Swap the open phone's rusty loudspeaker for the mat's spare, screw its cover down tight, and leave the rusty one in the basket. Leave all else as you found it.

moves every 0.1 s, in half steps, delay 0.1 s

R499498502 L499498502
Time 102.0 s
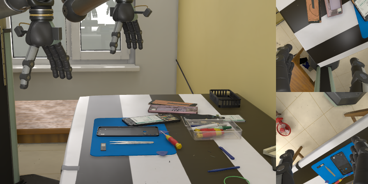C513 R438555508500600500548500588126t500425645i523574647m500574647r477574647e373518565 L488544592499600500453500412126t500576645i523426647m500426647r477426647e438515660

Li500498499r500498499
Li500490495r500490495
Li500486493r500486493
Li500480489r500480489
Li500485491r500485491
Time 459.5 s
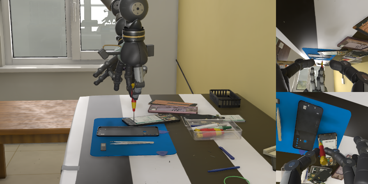C513 R497568522499600510453491588005t500488644i523578645m500511646r477578645e516457456 L491572578504571429600500505029t500525629i523398629m500478631r477397629e438466654

R501504498499382502500e496470531
R501504498497382501500
R501504498498382499500e491466546
R498504499500382500500
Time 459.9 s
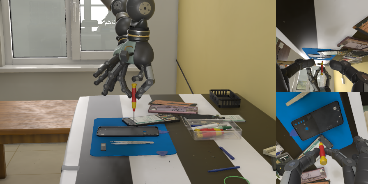C513 R497568522492600504402491520005t500488644i523578645m500511646r477578645e515449461 L491572578504571429600500505029t500525629i523398629m500478631r477397629e438466654

R500504500499384502500
R500504500499384502500e490488544
R499504497500382500500e494504530
R496504498500384500500e498518519
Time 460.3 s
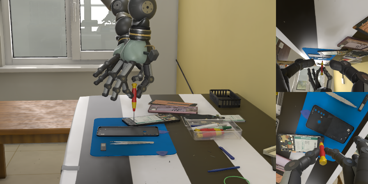C513 R497568523491600497422491438005t500488644i523578645m500511646r477578645e513443471 L491571579503571429600500505029t500525629i523398629m500478631r477397629e438466654

R496502498500382500500e497522516
R498504499498382499500e497522518
R496504500498382499500e497514518
R494504499500382500500e498508514
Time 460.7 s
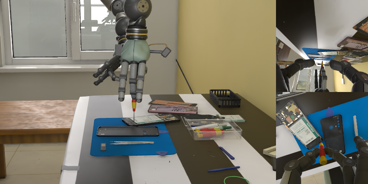C513 R497568523497600491497491400005t500488644i523578645m500511646r477578645e512446474 L491572578504571429600500505029t500525629i523398629m500478631r477397629e438466654

R494504498500384500500e500516504
R497504497500382500500e507526490
R497504497499382502500e503516493 Le498502499
R495504496499384502500e503510493
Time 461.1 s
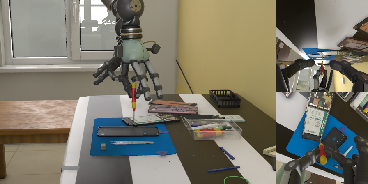C513 R497568523505600493574491433005t500488644i523578645m500511646r477578645e512449475 L491571578504571429600500505029t500525629i523398629m500478631r477397629e438466654

R494502498500382500500
R497504497500390500500
R498498495498432499500
R497492497500482500500
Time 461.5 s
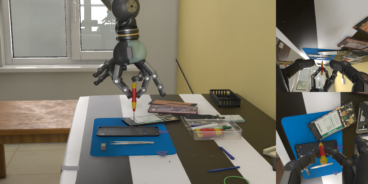C513 R496568523509600498599491507005t500488644i523578645m500511646r477578645e512446474 L491572578503571429600500505029t500525629i523398629m500478631r477397629e438466654

R499492497500544500500
R500492500500592500500
R500494500501610498500
R498496499501616498500
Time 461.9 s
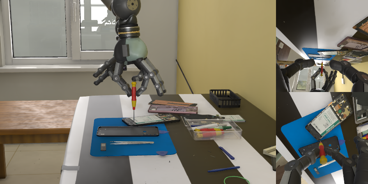C513 R497566523507600494594491467005t500488644i523578645m500511646r477578645e513448474 L491571578503571429600500505029t500525629i523398629m500478631r477397629e438466654

R498498499503616499500
R501500498501614498500e506528485
R502500496501614498500
R500498500501616498500
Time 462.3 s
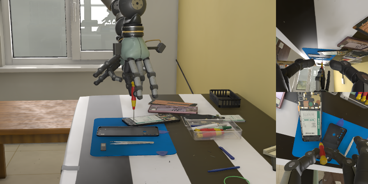C513 R497566523501600491535491407005t500488644i523578645m500511646r477578645e514455470 L491572578504571429600500505029t500525629i523398629m500478631r477397629e438466654

R499498497500616500500e505528474
R500500496500616500500
R500498496501616498500m500469482e504512471
R499498497501616498500e504510471
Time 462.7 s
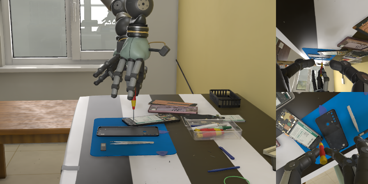C513 R497566523493600493451491413005t500488644i523578645m500511646r477578645e515461464 L491571578504571429600500505029t500525629i523398629m500478631r477397629e438466654

R499498497503614499500 Le504502500
R497500497502614501500
R497498497500616500500
R495500496500616500500e498530464
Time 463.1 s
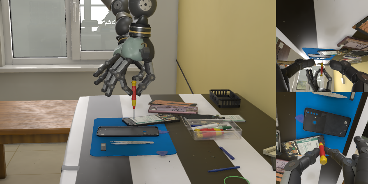C513 R497566522491600502401491492005t500488644i523578645m500511646r477578645e515467454 L491571578503571429600500505029t500525629i523398629m500478631r477397629e438466654

R497498497501614498500e500504474
R497498497501614498500e500502480
R496498498500616500500
R496500498500616500500
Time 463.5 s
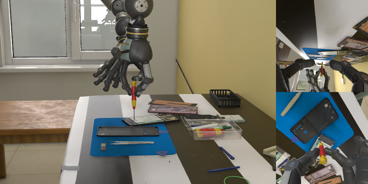C513 R497566522496600509430491571005t500488644i523578645m500511646r477578645e515470449 L491571579504571429600500505029t500525629i523398629m500478631r477397629e438466654

R494500498501616498500e496526494
R496498498501616498500
R496498498501614498500e501496518
R496498500503612499500e502484525
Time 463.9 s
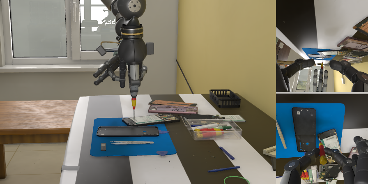C513 R497566522503600509498491600005t500488644i523578645m500511646r477578645e514474448 L491572578503571429600500505029t500525629i523398629m500478631r477397629e438466654

R497498501503612499500e503476534
R498498499500606500500e503480534
R498498499500572500500
R498498499500530500500e501498509
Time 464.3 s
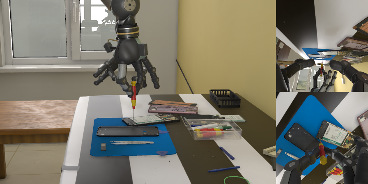C513 R496566523509600504572491569005t500488644i523578645m500511646r477578645e515470456 L491572579503571429600500505029t500525629i523398629m500478631r477397629e438466654

hold
hold
R499504497e501494503
R499508497e502486505
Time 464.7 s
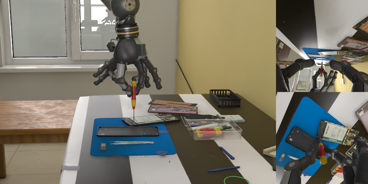C513 R496566523508600504573491568005t500488644i523578645m500511646r477578645e515470456 L491571578504571429600500505029t500525629i523398629m500478631r477397629e438466654

R499510497e501488507
R498508499e501488507
R499504497500502500500
R497504497
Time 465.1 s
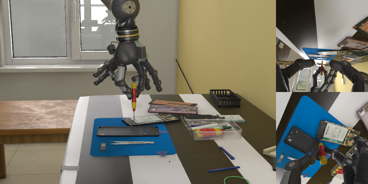C513 R496568523509600504573491568005t500488644i523578645m500511646r477578645e515467457 L491571578504571429600500505029t500525629i523398629m500478631r477397629e438466654

hold
hold
R500504496500450500500
R500504496500402500500e504480480
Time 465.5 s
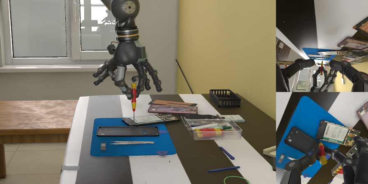C513 R496568523508600505570491570005t500488644i523578645m500511646r477578645e515467458 L491572578504571429600500505029t500525629i523398629m500478631r477397629e438466654

R500504496500386500500
R500504496499382502500
R502504496499382502500e502472496 Le503502499
R502504496500382500500
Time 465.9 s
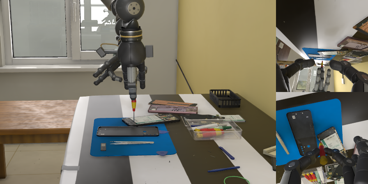C513 R496568522502600509494491599005t500488644i523578645m500511646r477578645e516462454 L491571578504571429600500505029t500525629i523398629m500478631r477397629e438466654

R502504496500380500500
R501504498499380502500e498468525
R500504500499384502500
R501504498500384500500
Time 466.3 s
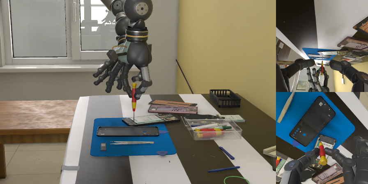C513 R497568522493600507414491549005t500488644i523578645m500511646r477578645e516452458 L491572578504571429600500505029t500525629i523398629m500478631r477397629e438466654

R501504498500382500500e492470544
R501504498498382499500
R498504499498380499500
R497504501500382500500
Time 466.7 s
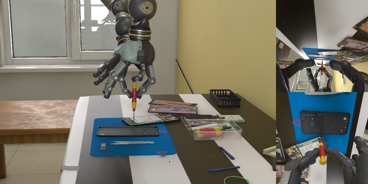C513 R497568523491600501403491475005t500488644i523578645m500511646r477578645e514447465 L491571578504571429600500505029t500525629i523398629m500478631r477397629e438466654

R498504499499382502500e491494537
R498504499498380499500e498520521
R496504500500384500500e498518519
R496504498499384502500e497512518
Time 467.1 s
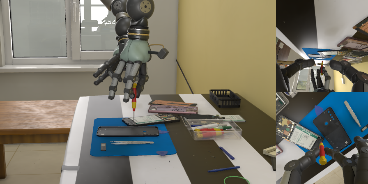C513 R497568523494600493457491410005t500488644i523578645m500511646r477578645e512445473 L491572578504571429600500505029t500525629i523398629m500478631r477397629e438466654

R496504498500382500500e499518513
R494504499500380500500e502522505
R494504498500382500500e503528497
R494504498498380499500e503518497
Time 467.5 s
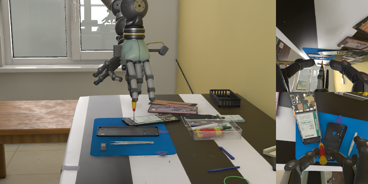C513 R497568523501600491542491409005t500488644i523578645m500511646r477578645e512447475 L491571578503571429600500505029t500525629i523398629m500478631r477397629e438466654

R495504496498382499500e502510496
R495504496500382500500
R495502496499382502500
R500504496497390501500
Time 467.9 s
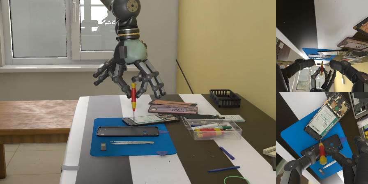C513 R497568523508600496596491475005t500488644i523578645m500511646r477578645e512448474 L491572578504571429600500505029t500525629i523398629m500478631r477397629e438467654

R500504496500432500500
R497502497500474500500
R497494497
R498486499
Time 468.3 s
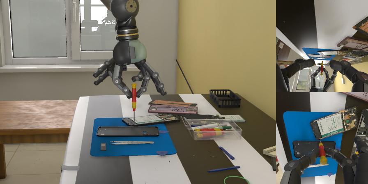C513 R496567522509600499598491516005t500488644i523578645m500511646r477578645e511443475 L491572578504571429600500505029t500525629i523398629m500478631r477397629e438467654

R498480499
R498482499
R499488497
hold
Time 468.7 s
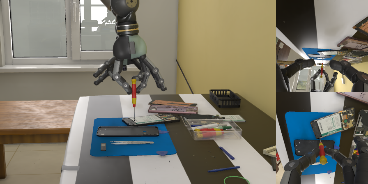C513 R497564523510600499598491516005t500487644i523578645m500511646r477578645e511441474 L491571578504571429600500505029t500525629i523398629m500478631r477397629e438466654

hold
hold
R505498504500546500500
R511498511503592499500
R518498514503610499500
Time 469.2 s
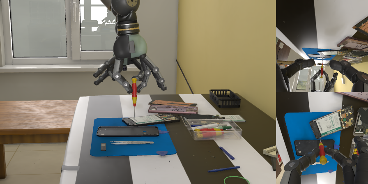C513 R497564523509600497599491492005t500487644i523578645m500511646r477578645e512444474 L491571578504571429600500505029t500525629i523398629m500478631r477397629e438466654

R522500516500610500500
R525500517500610500500
R526500520501610498500
R528500521501610498500
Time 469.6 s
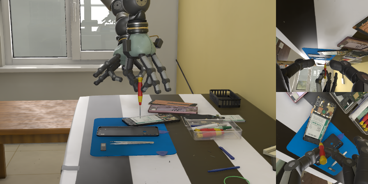C513 R502564527504600492569491428005t500487644i523578645m500511646r477578645e513450474 L491572578504571429600500505029t500525629i523398629m500478631r477397629e438466654

R528502521503610499500
R529504519503610499500
R528504516501610498500e500526500
R525504517501610498500e498514504
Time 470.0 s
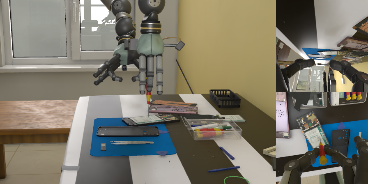C513 R508565532496600492493492401005t500487644i523578645m500511646r477578645e513458472 L491572578504571429600500505029t500525629i523398629m500478631r477397629e438466654

R522504516501608498500e500522496
R517506512503610499500e503516493
R514504508503602499500e503514488
R507502503501564498500e501510494
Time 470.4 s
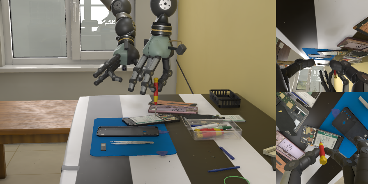C513 R513566535492600497422492438005t500487644i523578645m500511646r477578645e513462471 L491572579504571429600500505029t500525629i523398629m500478631r477397629e438466654

R500502500500524500500
hold
hold
R497498497
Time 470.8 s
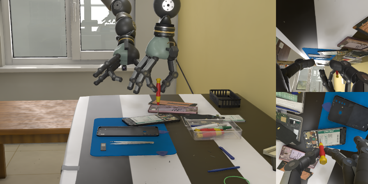C513 R515567536491600500407492463005t500487644i523578645m500511646r477578645e514463470 L491572578503571429600500505029t500525629i523398629m500478631r477397629e438466654

hold
R501498494
R503500493
R505500493
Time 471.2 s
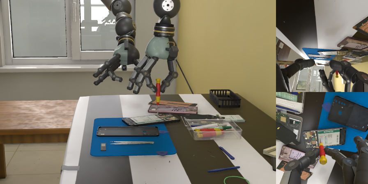C513 R515567536491600500408492463005t500487644i523578645m500511646r477578645e514463470 L491572578503571429600500505029t500525629i523398629m500478631r477397629e438466654

R505500498
R504500500
R502500501
R502500501
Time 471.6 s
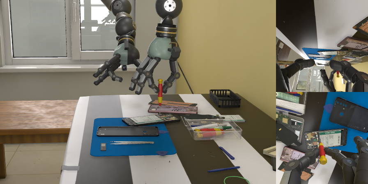C513 R516567535491600500408492463005t500487644i523578645m500511646r477578645e514463470 L491572578503571429600500505029t500525629i523398629m500478631r477397629e438466654

R503500499
hold
hold
hold
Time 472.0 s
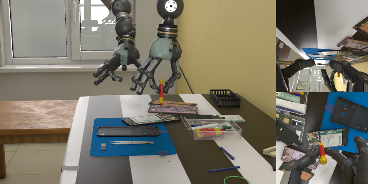C513 R517567536491600500408492462005t500487644i523578645m500511646r477578645e514463470 L491572578504571429600500505029t500525629i523398629m500478631r477397629e438466654

R498498499
hold
hold
hold
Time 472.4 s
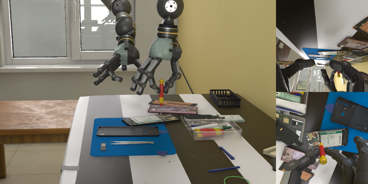C513 R517567536491600500408492463005t500487644i523578645m500511646r477578645e514463470 L491572578504571429600500505029t500525629i523398629m500478631r477397629e438466654

hold
R499500497
hold
R498500499
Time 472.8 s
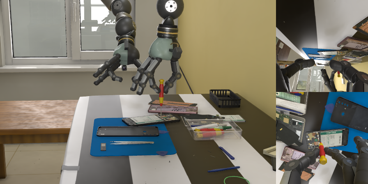C513 R517568536491600500408492462005t500487644i523578645m500511646r477578645e514464470 L491572578504571429600500505029t500525629i523398629m500478631r477397629e438466654

hold
hold
hold
hold
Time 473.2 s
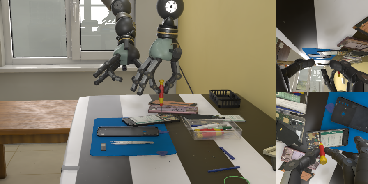C513 R517568536491600500408492463005t500487644i523578645m500511646r477578645e514464470 L491572578504571429600500505029t500525629i523398629m500478631r477397629e438466654

R497500497
hold
R498502499
hold
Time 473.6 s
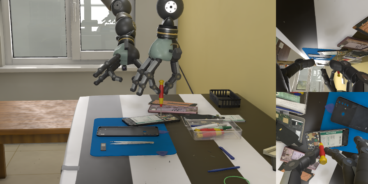C513 R517568536491600500408492462005t500487644i523578645m500511646r477578645e514464470 L491572578504571429600500505029t500525629i523398629m500478631r477397629e438466654

hold
hold
R497498497
hold
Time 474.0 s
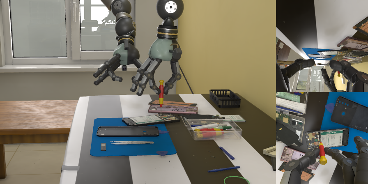C513 R517568536491600500408492462005t500487644i523578645m500511646r477578645e513464470 L491572578504571429600500505029t500525629i523398629m500478631r477397629e438466654

R499496497
hold
hold
hold
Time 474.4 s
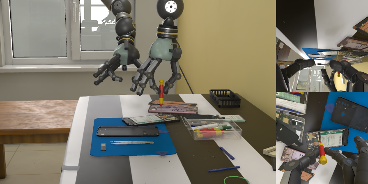C513 R517568536491600500408492463005t500487644i523578645m500511646r477578645e514464470 L491572578503571429600500505029t500525629i523398629m500478631r477397629e438466654

hold
hold
R498500499
hold
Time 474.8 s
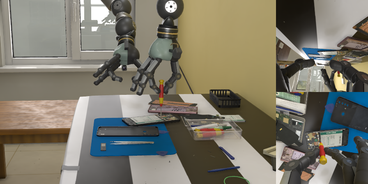C513 R517568536491600500408492462005t500487644i523578645m500511646r477578645e514464470 L491572578504571429600500505029t500525629i523398629m500478631r477397629e438466654

R499500497
hold
hold
R498498499
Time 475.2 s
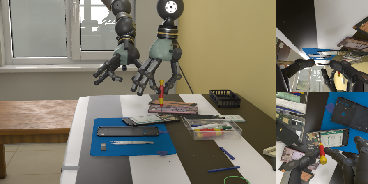C513 R517568536491600500408492463005t500487644i523578645m500511646r477578645e514464470 L491572578504571429600500505029t500525629i523398629m500478631r477397629e438466654

hold
hold
R498500499
hold
R497500497
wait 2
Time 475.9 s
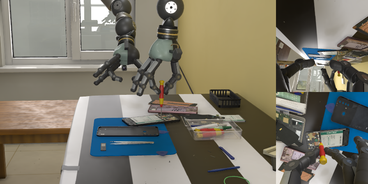C513 R517568536491600500408492462005t500487644i523578645m500511646r477578645e513464470 L491572578504571429600500505029t500525629i523398629m500478631r477397629e438466654

hold
R498500499
R498502499
hold
R498500495
